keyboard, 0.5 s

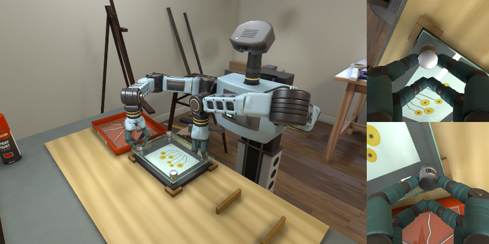R -211 531 814, 0 100 0, -93 0 -38, 21, tips 18 -18 130, 19 19 131, -19 5 126, -19 -6 127. L 58 530 738, 0 100 0, -26 0 -96, 21, tips 19 19 130, 19 -19 131, -19 -6 127, -19 5 127. Base. Camera 613, -1 47 88, 100 2 0

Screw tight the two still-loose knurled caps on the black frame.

R> d18 f1 s8 e62 x15 L> d16 w10 e61 x14
